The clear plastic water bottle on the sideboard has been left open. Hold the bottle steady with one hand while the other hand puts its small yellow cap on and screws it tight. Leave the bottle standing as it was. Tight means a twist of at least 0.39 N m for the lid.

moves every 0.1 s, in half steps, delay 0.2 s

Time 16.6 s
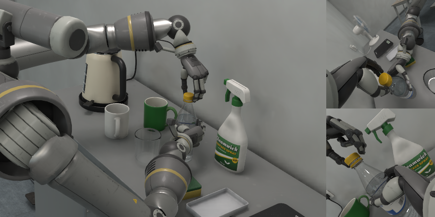C526 R532686615472510595596500528050t514507606i518569605m503570605r490572602l478574592e505687491 L533661614500600501434499575042t512488604i519432605m505435605r492465549l482466545e442629625

L496500498497414500500i500502500l500501503e455470533
L497500500497414500500
L499500498499416498500l500500501
L500504497500416500500
L502502499498412501500e516464481
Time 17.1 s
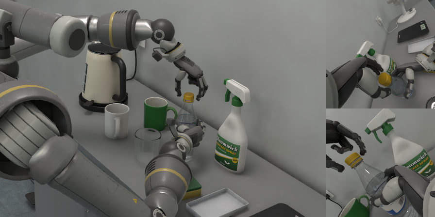C526 R532686615472511595596499528050t514507606i518569605m503570605r490572602l478574592e505687491 L532661614500600500401500515044t513489604i520432605m505433605r492466555l482467549e433623632

L502500499497410500500
L502500499500410500500
L502502499500410500500e549482452
L503500498500410500500
L502502499500412500500t500499500i500501500
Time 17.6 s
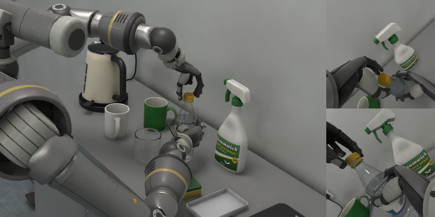C526 R532686615472510595596499528050t514507606i518569605m503570605r490572602l478574592e505687491 L532661613500600500422500437044t513489604i520432605m505433605r492466555l482467550e439615627

L502504499498430501500t500496500i500504500m500504500e545500447
L502502499498452501500t500492500i500508500m500508500
L502500499501474502500t500489500i500510500m500510500
R501506502 Lt500489500i500511500m501511500
L501502502500500500500t500491500i500505500m501500500
